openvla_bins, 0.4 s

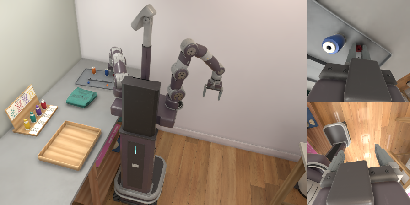R 402 -42 1745, -7 78 63, 97 20 -14, 94. L -379 -267 2349, -12 63 77, 97 -9 23, 19. Base. Camera 1316, 7 -77 -63

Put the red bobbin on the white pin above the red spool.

128 128 128 128 128 128 255 128 120 122 127 128 128 36 128 128 128
